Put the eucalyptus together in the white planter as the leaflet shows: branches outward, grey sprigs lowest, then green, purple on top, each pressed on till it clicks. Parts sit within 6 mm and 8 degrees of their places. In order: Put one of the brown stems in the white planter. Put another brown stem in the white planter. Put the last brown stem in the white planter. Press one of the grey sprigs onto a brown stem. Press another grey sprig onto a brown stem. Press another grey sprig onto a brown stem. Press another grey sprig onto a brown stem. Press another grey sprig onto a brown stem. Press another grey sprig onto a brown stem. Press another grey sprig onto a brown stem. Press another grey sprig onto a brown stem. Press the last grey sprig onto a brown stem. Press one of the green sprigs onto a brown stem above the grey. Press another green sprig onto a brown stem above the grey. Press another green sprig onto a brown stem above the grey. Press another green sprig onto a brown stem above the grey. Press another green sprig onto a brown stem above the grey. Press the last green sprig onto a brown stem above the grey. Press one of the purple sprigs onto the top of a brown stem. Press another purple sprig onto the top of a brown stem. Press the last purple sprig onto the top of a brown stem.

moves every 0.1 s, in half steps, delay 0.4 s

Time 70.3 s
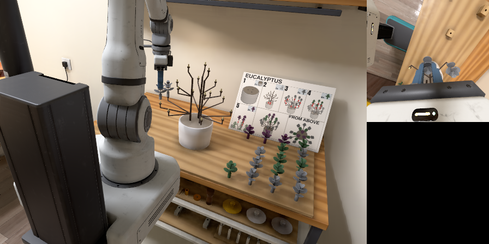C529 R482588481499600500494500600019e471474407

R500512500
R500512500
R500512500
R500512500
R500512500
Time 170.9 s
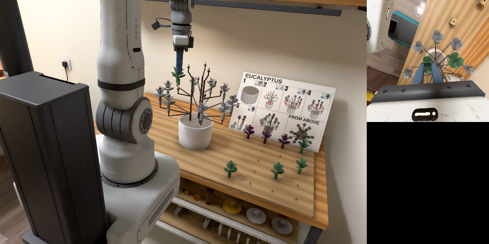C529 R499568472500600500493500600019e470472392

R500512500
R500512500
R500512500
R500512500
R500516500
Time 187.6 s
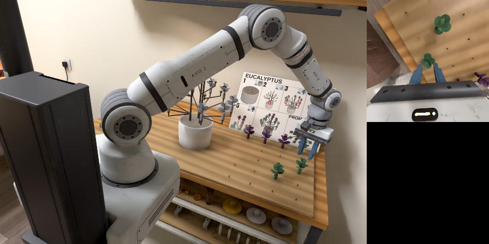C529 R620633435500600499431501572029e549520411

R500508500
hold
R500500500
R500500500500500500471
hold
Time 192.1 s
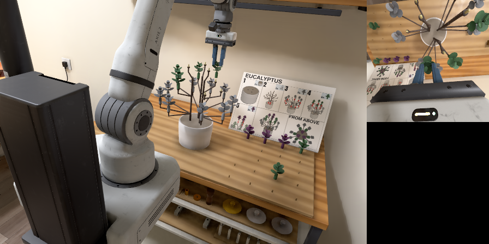C529 R539567499500600500411500545019e491482423

R500510500
R500512500
R500512500
R500512500
R500512498
R500510498
R500510500
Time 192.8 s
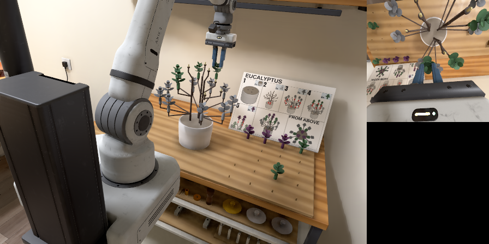C529 R539569499500600500411500545019e492483424

R500512500
R500516500
R500520500
R498500500
R498498500
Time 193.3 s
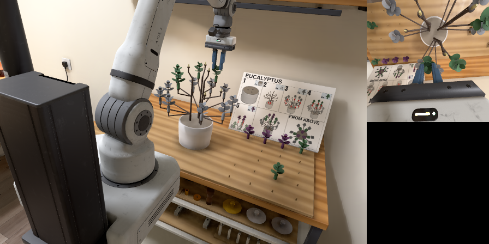C529 R539572499500600500411500545019e492483424

hold
hold
hold
hold
R500500500502500500510
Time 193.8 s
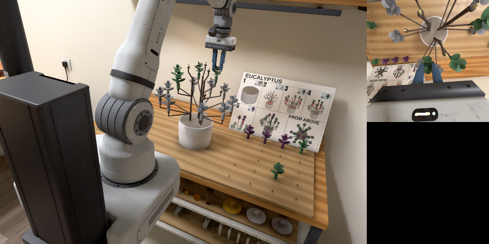C529 R539572499500600499411500545019e492483424

hold
hold
R500500500500500500500
hold
hold
R500474500
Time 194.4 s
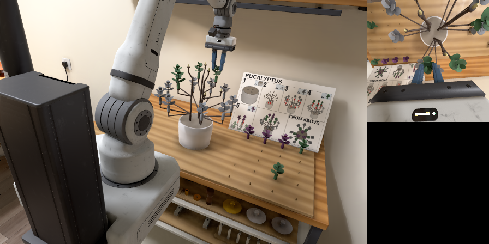C529 R539572499500600500411500545029e492483424

R500452498
R502446493500502500500
R511462485500506500500
R528480464500514500500
R543494442500522500500
R556508420500528500500
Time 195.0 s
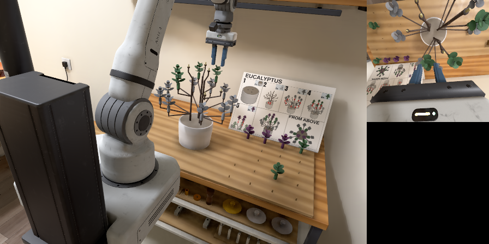C529 R539565498500600500411500545029e491482422

R563520412500532500500
R565536412498532500500
R561546415498532500500
R558560420500530498500
R556568426500528498500
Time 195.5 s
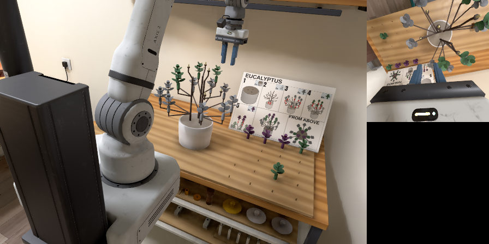C529 R550564484500600500421500561029e493480415

R551576430500526500500
R550580434500524500500
R548584435498524500500
R546584437498524499500
R546586437500524498500
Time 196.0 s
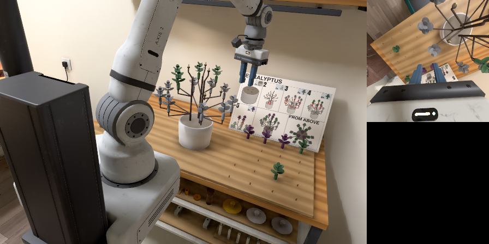C529 R565579464499600500439500579029e500481411

R546586437500524498500
R546584435500524500500
R546584437500522500500
R546584435500524500500
R548582435500524498500
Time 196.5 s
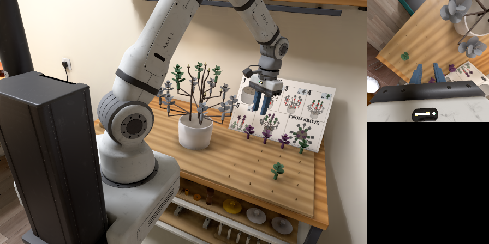C529 R577601449500600500457500590029e513486411

R546576437500524498500
R542570444500520498500
R533558457500516500500
R521542470500512500500
R510522483
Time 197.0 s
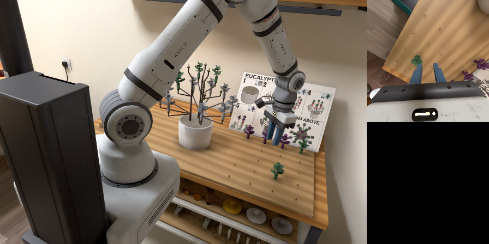C529 R589622433499600500476500597029e529496409

hold
R500500500
hold
hold
R500510500
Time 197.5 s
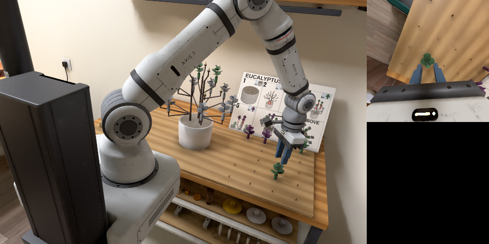C529 R594631426499600500485500599029e536502407

R500520498
R500532500
R500532500
R500528500
R500520500
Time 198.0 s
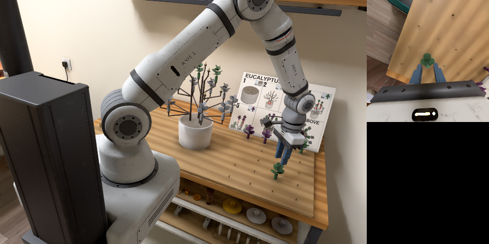C529 R594633426499600500485500599029e537503407

R500512500
hold
hold
R500500500498500500471
hold
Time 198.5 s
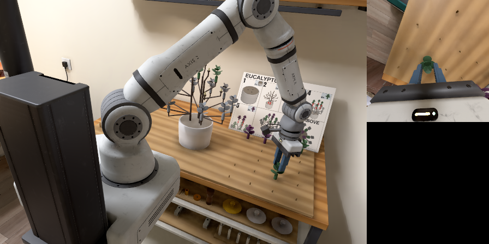C529 R594639426499600500485500599029e540507408

hold
hold
hold
hold
hold
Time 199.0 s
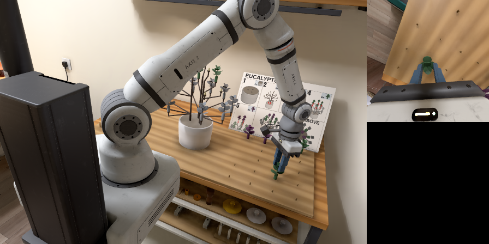C529 R594639426499600499485501599020e540507408

hold
R500488500
R498470499
R494442500
R485420498500504500500
R466406496500512500500
R445402495500520500500
R427406497500526500500
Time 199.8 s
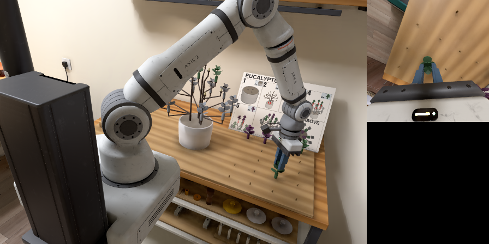C529 R594636426499600499485501599019e537503407

R414416501500532500500
R404424505500536502500
R402430510500538502500
R403432518500540502500
R405434526500540502500
